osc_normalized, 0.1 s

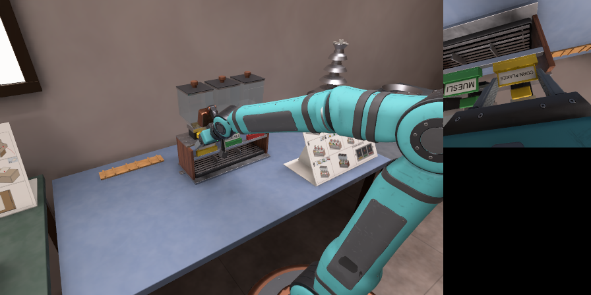R 626 -86 162, 70 -17 -70, 24 97 0, 79. Base. Camera -47 526 668, 60 -62 -50, -72 -69 -1

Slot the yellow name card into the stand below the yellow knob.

[-0.002, 0.001, -0.003, 0.000, 0.000, 0.000, -0.67, 0.000, 0.000, 0.000]
